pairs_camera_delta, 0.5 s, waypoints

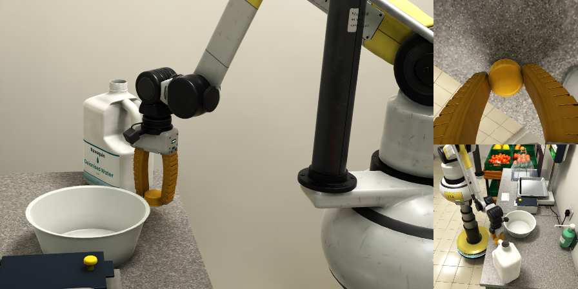R -140 119 1522, -6 94 34, -89 -20 41, 43. Camera 671, 5 -94 -33

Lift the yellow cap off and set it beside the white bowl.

position x=-2 y=+30 z=+11 rotation rx=-0.1 ry=+1.0 rz=+0.1 grip=+34
